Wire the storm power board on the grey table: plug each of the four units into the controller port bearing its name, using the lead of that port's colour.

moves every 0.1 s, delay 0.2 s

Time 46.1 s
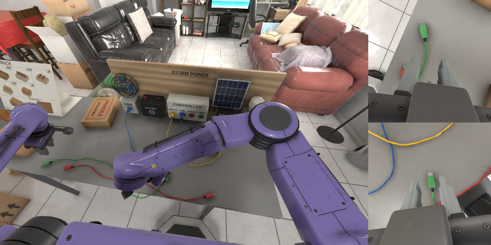C549 R480628304526590534580499440031e545557303 L349626327459591494486500599032e368590247

hold
R500506500
L499504499
hold
hold
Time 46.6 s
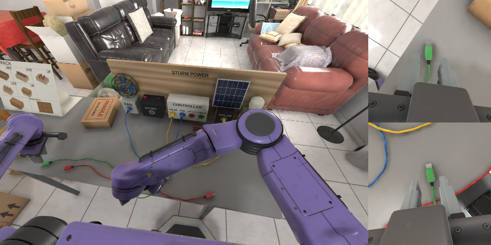C549 R478635302526591533579500438031e542561303 L340635323459591488473500596032e369592245

hold
R502510502 L499509499
R504519504500499500500 L497519498
R506528505 L495528498
R506531506 L494531498e503509498
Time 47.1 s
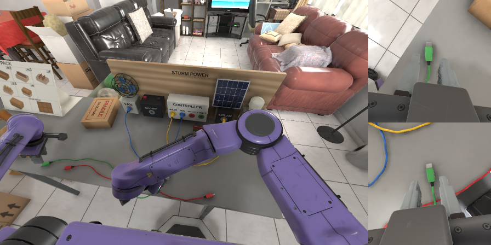C549 R478636302526591533579500439031e542562303 L340636322459590489473500596032e369593245

R505529505 L494528498
R504524504 L495523498
R503515502 L497515499
R502508501
hold
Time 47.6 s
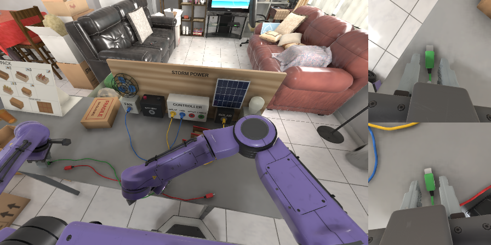C549 R480646304526591533579500439031e542567304 L338646322459590488473500596032e370595245

hold
hold
R500500500500500500468 L501500499500500499468
hold
hold
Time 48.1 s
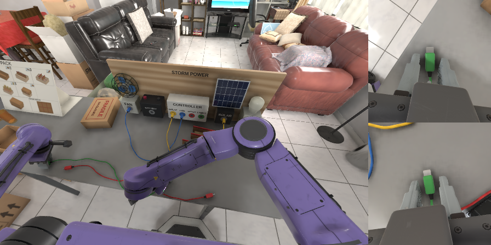C549 R480648304526591534579500439031e542568304 L337648322459590489473500596032e370595245

L500500500
hold
hold
hold
R503486501500499500500 L504486501500502500500
R507473502500498500500 L511472502500505501500e500499497
